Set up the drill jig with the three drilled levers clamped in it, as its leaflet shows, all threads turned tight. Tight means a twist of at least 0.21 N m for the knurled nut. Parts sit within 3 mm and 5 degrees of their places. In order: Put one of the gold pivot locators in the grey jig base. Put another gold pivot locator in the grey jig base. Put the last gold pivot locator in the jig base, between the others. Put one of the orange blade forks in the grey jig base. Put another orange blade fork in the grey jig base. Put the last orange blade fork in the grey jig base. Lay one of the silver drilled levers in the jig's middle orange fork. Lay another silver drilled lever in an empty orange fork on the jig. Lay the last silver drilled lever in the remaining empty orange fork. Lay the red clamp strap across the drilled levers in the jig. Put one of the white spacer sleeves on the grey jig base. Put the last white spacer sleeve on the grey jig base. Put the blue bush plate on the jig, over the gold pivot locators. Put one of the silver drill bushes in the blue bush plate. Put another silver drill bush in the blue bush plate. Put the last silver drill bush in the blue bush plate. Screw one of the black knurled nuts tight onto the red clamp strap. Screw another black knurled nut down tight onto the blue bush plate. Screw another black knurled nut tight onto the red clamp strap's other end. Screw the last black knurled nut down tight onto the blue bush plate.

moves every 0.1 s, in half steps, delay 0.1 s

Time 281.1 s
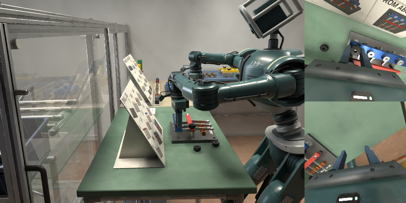C514 R560595651500600500544500590057e626550685 L527608554501600500493500600028e543557480

hold
hold
hold
L500500500500510500500
L500500500500524500500
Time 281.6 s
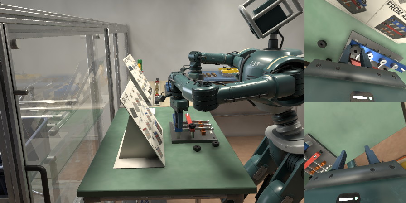C514 R560595651501600500544500590057e626550684 L527608554501600501479500598028e543557480

L500500500500528500500
L500500500500526500500
hold
L500500500500508500500
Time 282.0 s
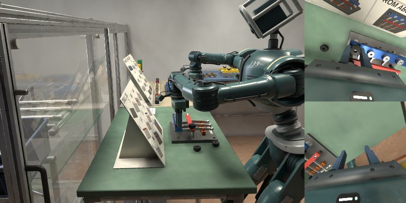C514 R560595651500600500544500590057e626550685 L527608554501600500495500600028e543557480

hold
hold
R500500500500500500497 L500500500500504500517
hold
hold
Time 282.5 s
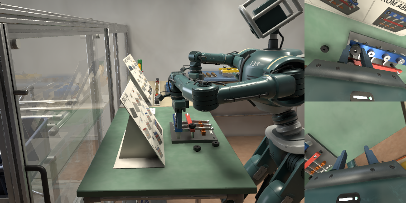C514 R560595651501600500544500590054e626550685 L527608554501600501496499600036e543557480

hold
hold
hold
R500500494500492500500
R502500484500480500500
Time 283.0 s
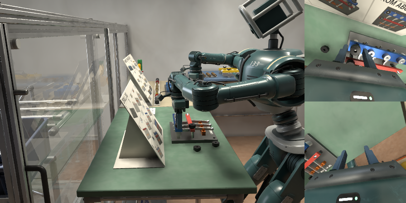C514 R560595651500600500544500590054e626550685 L527608554501600501497499600045e543557480

R502500468500472500500 L500498500
R501500449500468500500 L500496500
R500502431500468500500 L500490500500496500500
R502502412500466500500 L500484500500490500500
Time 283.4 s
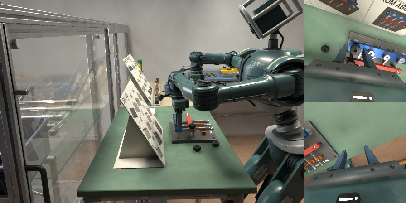C514 R560595643500600500525500597054e623550685 L527607554501600501497500600045e543557480

R505502398500466500500 L502472493500486500500
R505502390500468500500 L506462480500486500500
R504504385497468500500e392478474 L511458459500486500500e505474459
R504504383497468500500e381478460 L518462435500486500500
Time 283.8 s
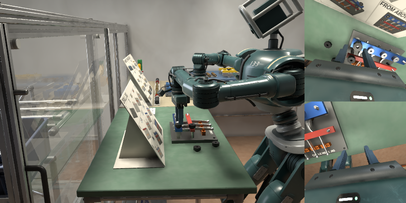C514 R561595621500600501501499600054e606547683 L528601551501600501487499599045e543555478

R504504383499468501500e377482450 L524470413500484500500
R504506383499468499500e374486435 L527478402500484500500
R504508383499468499500e377486418 L529484397500486500500
R505508384499468499500e386488407 L530490396499486499500
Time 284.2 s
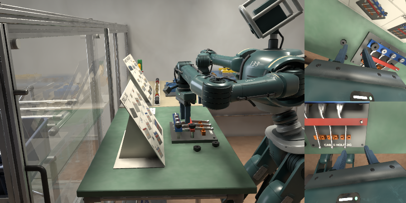C514 R562596597500600501478499597054e580543672 L533595533500600501476499597045e548551462

R505508384499468501500 L532494395499484499500
R505510384499468501500 L530496396499484499500
R505514384497468500500 L530498396499486499500
R504514385497468500500 L530500396499486499500
